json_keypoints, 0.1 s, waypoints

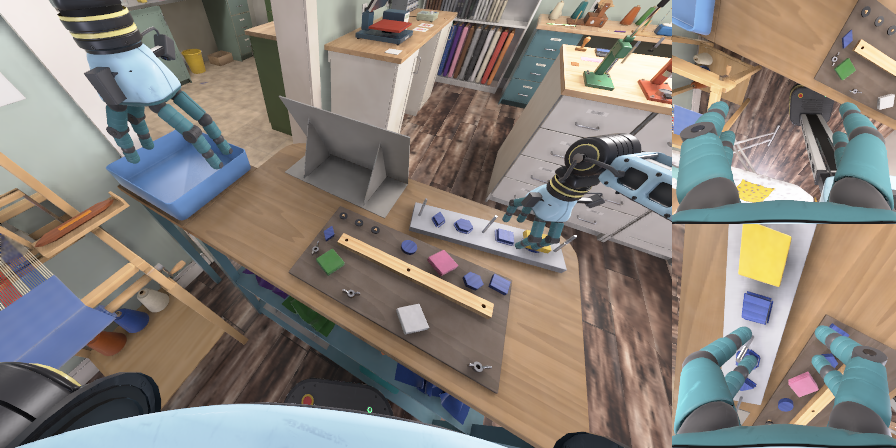R 518 -411 114, 1 -1 -100, -100 -3 -1, 65, tips 18 -41 131, 19 40 131, -19 41 131, -19 -40 131. L 414 284 363, 0 0 -100, 0 -100 0, 112, tips 19 66 131, 19 -66 131, -19 -66 131, -19 66 131. Base. Camera 128 8 574, 62 7 -78, 11 -99 0
{"right": {"points": [517.4, -409.5, 234.0, 561.0, -409.4, 114.4, 475.7, -412.2, 113.7], "thumb": [18.3, -41.2, 130.8], "index": [18.6, 40.4, 131.1], "middle": [-18.6, 40.7, 131.0], "ring": [-18.6, -40.4, 131.0]}, "left": {"points": [413.8, 283.5, 482.6, 413.7, 217.8, 362.6, 413.6, 349.5, 362.7], "thumb": [18.6, 66.1, 131.0], "index": [18.6, -66.1, 131.0], "middle": [-18.6, -66.1, 131.0], "ring": [-18.6, 66.1, 131.0]}, "base": [0.0, 0.0, 0.000]}

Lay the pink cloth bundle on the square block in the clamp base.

{"right": {"points": [486.5, -309.1, 203.1, 526.4, -292.8, 83.1, 447.0, -326.0, 83.1], "thumb": [18.3, -41.4, 130.8], "index": [18.6, 40.6, 131.1], "middle": [-18.6, 41.5, 130.9], "ring": [-18.6, -40.7, 131.0]}, "left": {"points": [413.8, 283.6, 482.6, 414.0, 217.7, 362.6, 413.9, 349.4, 362.6]}, "base": [0.0, 0.1, 0.001]}
